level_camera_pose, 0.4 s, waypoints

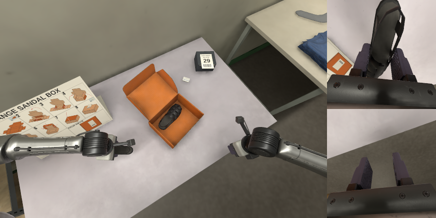R 318 624 63, 0 100 0, 94 0 34, 40. L -223 644 58, 0 100 0, -2 0 -100, 41. Base. Head 0 69. Camera 802, 0 93 36, 100 0 0
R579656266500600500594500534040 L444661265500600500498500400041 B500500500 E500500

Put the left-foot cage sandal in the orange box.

L483661278500600500535500406032 E499500
